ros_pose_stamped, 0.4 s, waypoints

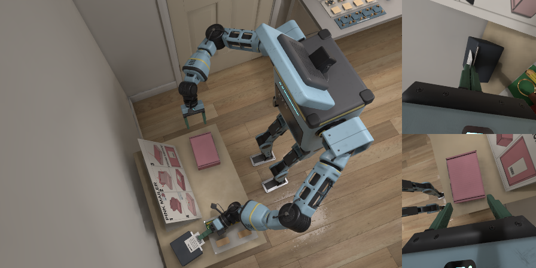R 480 -181 155, 4 51 -86, 100 -8 1, 80. L 657 345 88, 96 20 -20, -20 -4 -98, 0. Base. Camera 615 459 1576, -9 -38 -92, -93 35 -5
right_pose: {position: {x: 0.4801, y: -0.1810, z: 0.1554}, orientation: {x: -0.706, y: -0.656, z: -0.197, w: 0.179}}
right_gripper: {position: 0.0802}
left_pose: {position: {x: 0.6572, y: 0.3449, z: 0.0884}, orientation: {x: -0.602, y: 0.489, z: -0.396, w: 0.491}}
left_gripper: {position: 0.0003}
base: {forward: 0.0000, left: 0.0000, turn_left: 0.000}

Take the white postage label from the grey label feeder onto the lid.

right_pose: {position: {x: 0.4794, y: -0.1811, z: 0.1559}, orientation: {x: -0.706, y: -0.656, z: -0.197, w: 0.179}}
left_pose: {position: {x: 0.6052, y: 0.3239, z: 0.1297}, orientation: {x: -0.600, y: 0.495, z: -0.398, w: 0.486}}
left_gripper: {position: 0.0000}
base: {forward: -0.0002, left: 0.0001, turn_left: 0.000}
